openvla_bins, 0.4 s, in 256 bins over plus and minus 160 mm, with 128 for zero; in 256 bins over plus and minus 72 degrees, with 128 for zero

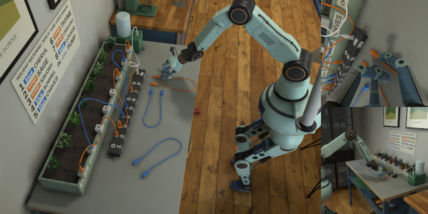R 8 -199 1729, -70 40 59, 71 50 50, 28, tips 0 26 110, 17 10 147, -18 10 147. Base. Camera 2072, 1 -64 -77

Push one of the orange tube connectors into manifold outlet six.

127 129 129 128 128 128 44 128 128 128 128 128 128 128 128 128 128 128 128
